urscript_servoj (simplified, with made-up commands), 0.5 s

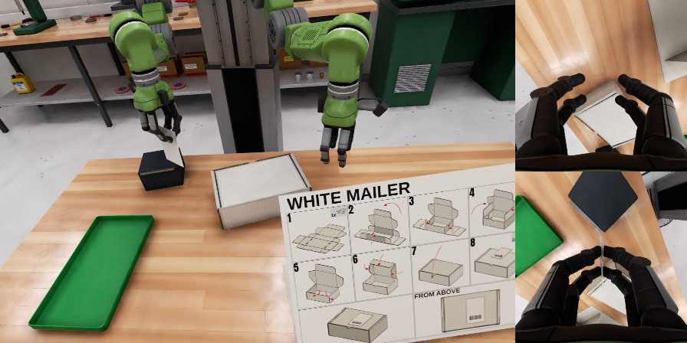R joints -24 -22 64 71 117 150 -17, 422 -49 199, 0 -1 -100, -93 37 0, 0, tips 18 -4 145, 18 6 145, -18 5 146, -18 -5 146. L joints 31 -25 75 54 132 131 -88, 413 396 172, 0 0 -100, 99 -17 0, 47, tips 19 32 147, 18 -31 147, -18 -31 146, -18 31 147. Torso joints 831. Base. Camera 1003 396 601, -73 -25 -63, -25 96 -10
right: servoj([-0.4139, -0.3819, 1.1255, 1.2397, 2.0495, 2.6226, -0.2898])
right: rq_move(255)
right: set_thumb([0.018, -0.004, 0.145])
right: set_index([0.018, 0.006, 0.145])
right: set_middle([-0.018, 0.005, 0.146])
right: set_ring([-0.018, -0.005, 0.146])
left: servoj([0.5381, -0.4369, 1.3096, 0.9470, 2.3075, 2.2893, -1.5390])
left: rq_move(159)
left: set_thumb([0.019, 0.032, 0.147])
left: set_index([0.018, -0.031, 0.147])
left: set_middle([-0.018, -0.031, 0.146])
left: set_ring([-0.018, 0.031, 0.147])
set_torso([0.831])
set_base([0.000, 0.000, 0.0000])

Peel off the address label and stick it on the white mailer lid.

right: servoj([-0.5215, -0.0629, 0.8532, 1.2078, 2.0249, 2.6598, 0.3303])
right: set_thumb([0.018, 0.020, 0.130])
right: set_index([0.018, -0.028, 0.122])
right: set_middle([-0.018, -0.030, 0.120])
right: set_ring([-0.018, 0.033, 0.118])
left: servoj([0.5389, -0.4378, 1.3102, 0.9472, 2.3077, 2.2900, -1.5401])
left: rq_move(160)
left: set_middle([-0.018, -0.032, 0.147])
left: set_ring([-0.018, 0.032, 0.147])
set_base([0.000, 0.000, 0.0004])
